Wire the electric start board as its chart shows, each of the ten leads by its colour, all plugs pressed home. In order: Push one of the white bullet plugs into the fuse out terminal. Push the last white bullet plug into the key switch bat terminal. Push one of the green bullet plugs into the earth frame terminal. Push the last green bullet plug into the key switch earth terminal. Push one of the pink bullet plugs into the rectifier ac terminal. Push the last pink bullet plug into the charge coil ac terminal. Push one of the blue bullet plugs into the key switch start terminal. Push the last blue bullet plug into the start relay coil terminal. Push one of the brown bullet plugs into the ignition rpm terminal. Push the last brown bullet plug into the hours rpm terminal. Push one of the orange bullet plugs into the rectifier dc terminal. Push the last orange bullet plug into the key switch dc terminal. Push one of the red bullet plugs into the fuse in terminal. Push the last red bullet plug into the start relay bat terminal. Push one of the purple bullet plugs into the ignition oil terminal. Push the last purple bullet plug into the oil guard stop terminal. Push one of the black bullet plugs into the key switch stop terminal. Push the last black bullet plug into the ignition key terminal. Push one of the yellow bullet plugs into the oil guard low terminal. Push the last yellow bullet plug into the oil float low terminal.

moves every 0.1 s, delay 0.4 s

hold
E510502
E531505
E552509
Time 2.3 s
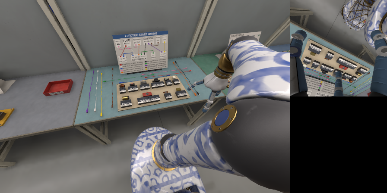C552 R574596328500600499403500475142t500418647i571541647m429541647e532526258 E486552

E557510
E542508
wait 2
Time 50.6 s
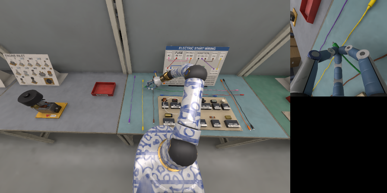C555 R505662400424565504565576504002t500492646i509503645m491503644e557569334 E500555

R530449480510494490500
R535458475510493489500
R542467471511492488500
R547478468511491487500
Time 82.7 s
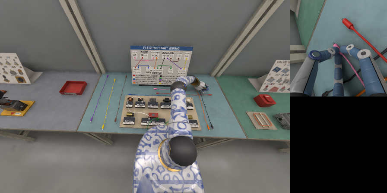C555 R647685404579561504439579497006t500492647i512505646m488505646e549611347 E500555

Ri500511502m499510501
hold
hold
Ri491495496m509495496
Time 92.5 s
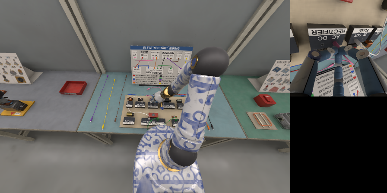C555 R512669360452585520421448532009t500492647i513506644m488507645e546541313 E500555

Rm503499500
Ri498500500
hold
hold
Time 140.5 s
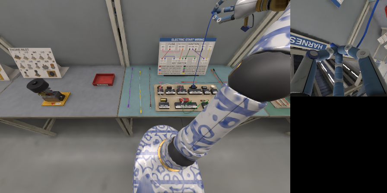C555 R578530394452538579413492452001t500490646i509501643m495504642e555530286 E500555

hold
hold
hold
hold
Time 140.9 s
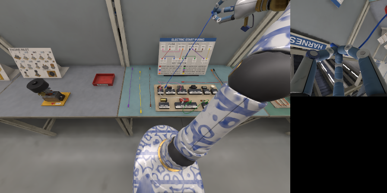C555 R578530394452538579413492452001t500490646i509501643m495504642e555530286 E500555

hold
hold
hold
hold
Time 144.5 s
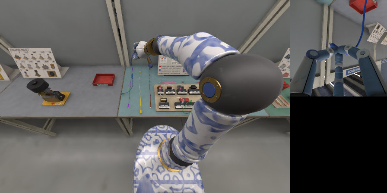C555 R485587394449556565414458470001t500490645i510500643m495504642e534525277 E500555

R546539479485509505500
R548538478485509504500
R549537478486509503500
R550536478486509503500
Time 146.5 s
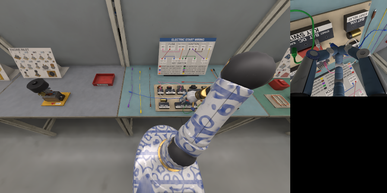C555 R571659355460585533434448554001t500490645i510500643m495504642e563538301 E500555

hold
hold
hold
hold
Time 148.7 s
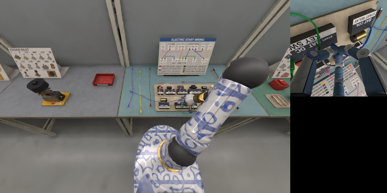C555 R568667359455582537437442552001t500490645i510500643m495504642e570544306 E500555

R503503503499500498500
R506501500498500497500
R507501497497500496500t500496502
R507501497497500496500
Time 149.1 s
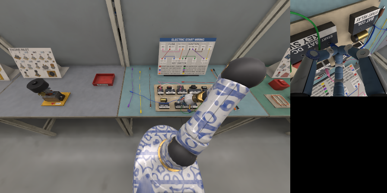C555 R568669360455582536437442552001t500490645i509500643m495505643e571546308 E500555

R504501498i490496493
R502500499499500499500t500499500
hold
hold
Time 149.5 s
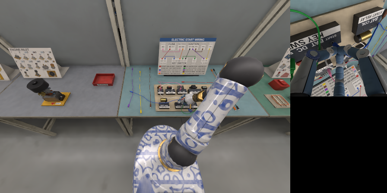C555 R571669360459585534434447554001t500488647i507498640m497505642e569545308 E500555

R500500500
hold
hold
hold
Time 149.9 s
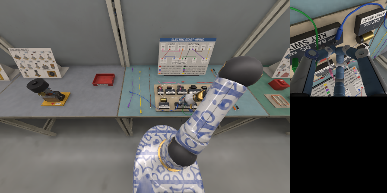C555 R571669359460586533434448554002t500486647i506496639m498505641e569545308 E500555

hold
hold
hold
hold
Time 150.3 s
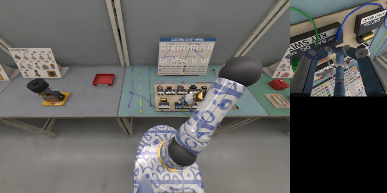C555 R571669359460586533434448554002t500486647i506496639m498505641e569545308 E500555

hold
hold
hold
Rt500506500i500507505m492501506
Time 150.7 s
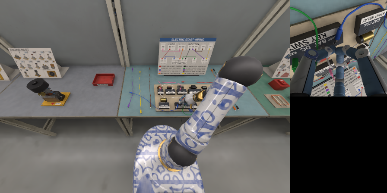C555 R571669359460586533434448554002t500486647i506496639m498505641e569545308 E500555

Ri505510507m490501506
Ri505510506m491501504
hold
hold
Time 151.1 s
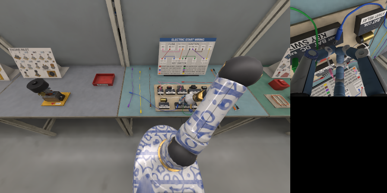C555 R571669359460586533434448554002t500488647i506499642m494506645e569545308 E500555

hold
Ri501500501
hold
hold
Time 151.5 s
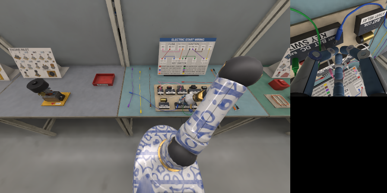C555 R571669359460586533434448554007t500492647i511507647m489507646e569545308 E500555

R500496500
R500491500
R500481500501499499500
R500471500503497497500
R499467500507491491500
R498468500511486485500
R498475500510487486500
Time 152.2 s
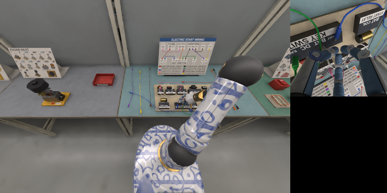C555 R571667359460586533434448554008t500492647i512507647m488507646e566543306 E500555

R499482499506491490500
R500491500
R500497500501499499500
hold
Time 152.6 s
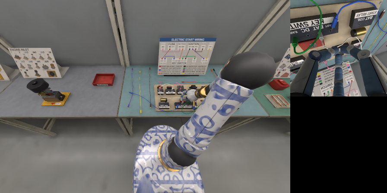C555 R571653359468587538420454538008t500492647i512507647m488507647e559534295 E500555

hold
hold
B499497500
B498490500
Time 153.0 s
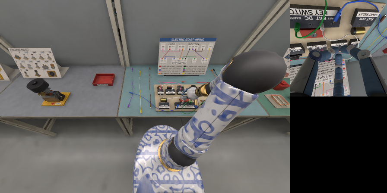C555 R571650359472587540415458531008t500492647i512507647m488507647e557533293 E500555

R501500500 B496483500
B495477500
B494471500
B493465499
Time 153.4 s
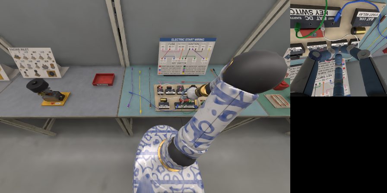C555 R571650359472587540415458531008t500492647i512507647m488507647e557533293 E500555

B491460499
B491456500
B490454500
B490452500
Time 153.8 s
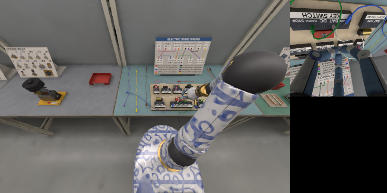C555 R571650359472587540415458532008t500492647i512507647m488507647e557533293 E500555

B489450500
B489450499
B490452499
B491455500
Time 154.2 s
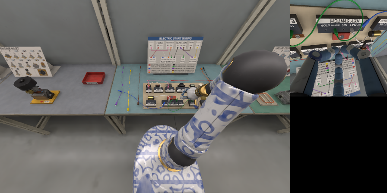C555 R571650359472587540415458531008t500492647i512507647m488507647e557533293 E500555

B491457500
B492462500
B493468500
B494474499
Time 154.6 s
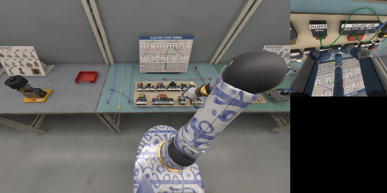C555 R571650359472587540415458531008t500492647i512507647m488507647e557533293 E500555

B496479499
B497486500
B499494500
hold
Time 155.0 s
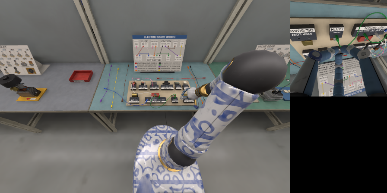C555 R571650359472587540415458531008t500492647i512507647m488507647e557533293 E500555

hold
hold
hold
hold
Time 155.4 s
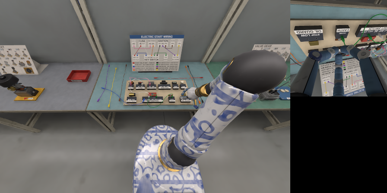C555 R571650359472587540415458531008t500492647i512507647m488507647e557533293 E500555

R493500500
R485500499498498499500
R472500499492493495500
R461501499486488491500
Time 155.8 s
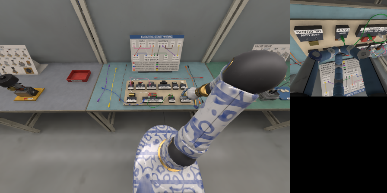C555 R571650359472587540415458531008t500492647i512507647m488507647e557533293 E500555

R454500500481483488500
R453500500479480486500
R452501500481477486500
R450501499485475487500
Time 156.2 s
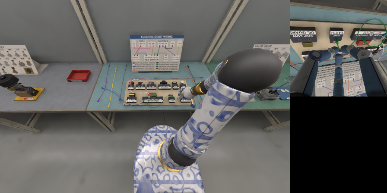C555 R560651358474593528410467527008t500492647i512507647m488507647e550531294 E500555

R449501498494473487500
R448501496503471487500
R449502495509471487500
R451501495513472487500
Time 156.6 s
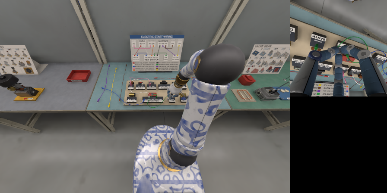C555 R537651357493600495400493496008t500492647i512507647m488507647e537533300 E500555

R453502495516473486500
R455503494517474485500
R455506494518476484500
R455509494519477483500e448509481
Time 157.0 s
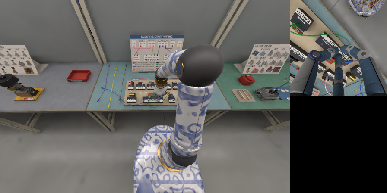C555 R517652355513599511412516456008t500492647i512507647m488507647e526531295 E500555

R456514494519479481500
R457518494519481480500
R460523496518484482500
R465526497516487484500
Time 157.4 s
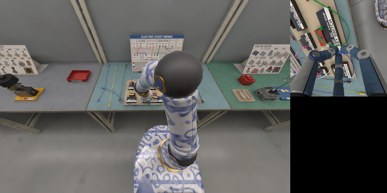C555 R501654354524589539435545438008t500492647i512507647m488507647e509532288 E500555

R476521498511491488500
R487515499507495493500
R495508500
R499502501501500499500
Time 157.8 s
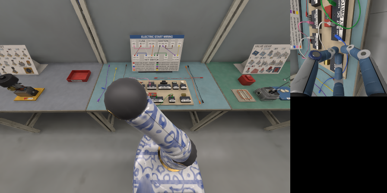C555 R484663353532568566466573441008t500492647i512507647m488507647e481547280 E500555

hold
R501500500
hold
hold
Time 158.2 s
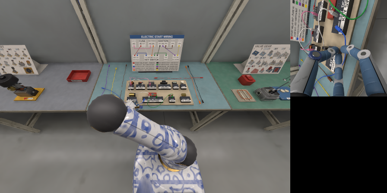C555 R480667352534562571474579444008t500492647i512507647m488507647e474553278 E500555

R501500500
R502500500
hold
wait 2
R502501501
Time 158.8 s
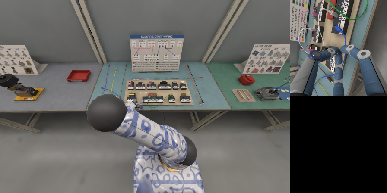C555 R480667352534562571474579444008t500492647i512507647m488507647e474553278 E500555

R506502503
R511504505
R515505506
R517506506
R518506506
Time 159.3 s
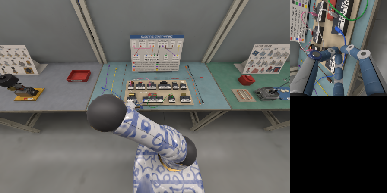C555 R481667353534562571474579444008t500492647i512507647m488507647e473554279 E500555

R513505505
R508503503
R504501501
hold
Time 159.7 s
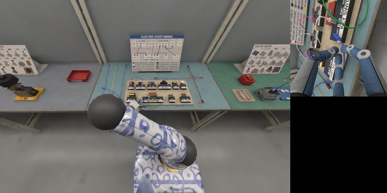C555 R488670356534562571474579444008t500492647i512507647m488507647e472556281 E500555

hold
R501500503
R502501505499499501500
R503502509497497502500
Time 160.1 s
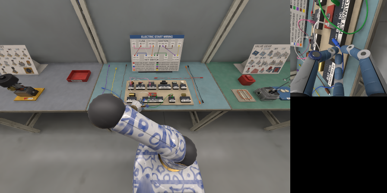C555 R490671356534562571474579444008t500492647i512507647m488507647e472556281 E500555

R505503511495496502500
R505505511496497501500
R504506509
R503506507
R503505506
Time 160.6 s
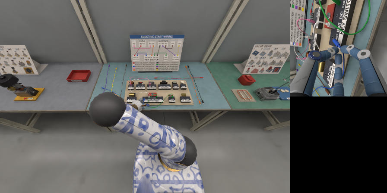C555 R491671359531564570474577441008t500492647i512507647m488507647e473556284 E500555

R502503505
R501502503
R501501501
hold
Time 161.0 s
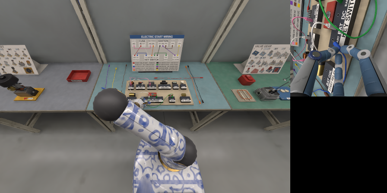C555 R493674363529566569475575439008t500492647i512507647m488507647e473558288 E500555

hold
Ri492495497m509496498
Ri484491490m516491490
Rm515491490
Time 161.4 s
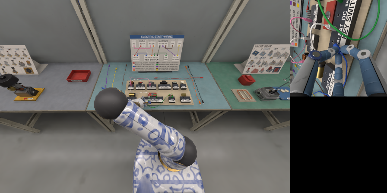C555 R493675364529566569475575439008t500492647i512507647m488507646e473559289 E500555

Ri484492489m516492489
Rt500502499i483494489m517494489
Rt500504498i483495489
Rt500506497
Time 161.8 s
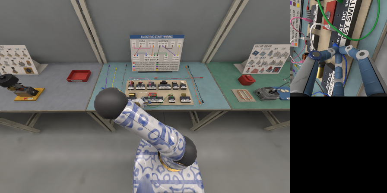C555 R493675364529566569475575439000t500490647i507502644m493502644e473559289 E500555

Rt500508496
Rt500509495
hold
hold
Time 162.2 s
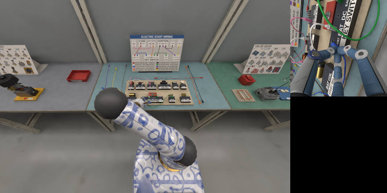C555 R493675364529566569475575439000t500490647i507501644m493501644e473559289 E500555

R500496500t500501500
R500492500e502494494
R500485500
R500481500t500503499
